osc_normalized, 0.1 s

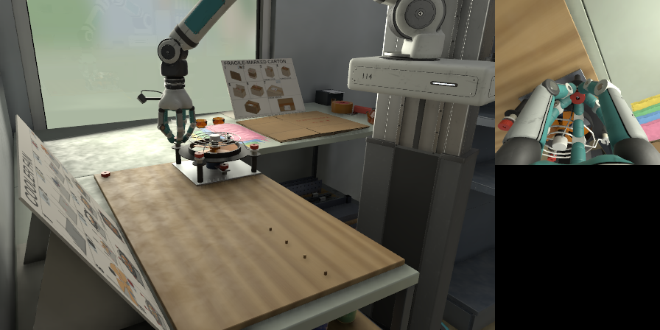R 417 -521 924, 0 0 -100, -100 10 0, 20, tips 0 -17 146, 16 -7 146, 11 14 147, -9 16 147, -17 -5 146. Base. Camera 1072 446 1243, -66 -67 -33, -71 70 1

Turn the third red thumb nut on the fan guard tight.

[0.001, -0.002, 0.002, 0.000, 0.000, 0.000, 0.72, 0.000, -0.007, -0.002, 0.008, -0.001, 0.000, 0.005, 0.007, 0.000, -0.008, 0.005, -0.001, -0.010, -0.006, 0.000, 0.000, 0.000, 0.000]
